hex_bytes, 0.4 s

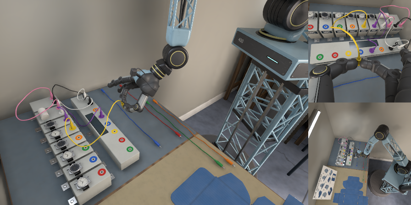R -79 463 570, -65 73 -21, -45 -15 88, 4, tips 0 -17 158, 30 107 170, 0 11 161, -30 106 170. Base. Camera 612, 6 61 79, 100 -9 0

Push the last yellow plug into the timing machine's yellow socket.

7F26B0A697CCB26AA8FFF80080E7F48007ED7FE8007DA7F38007E780F800800800
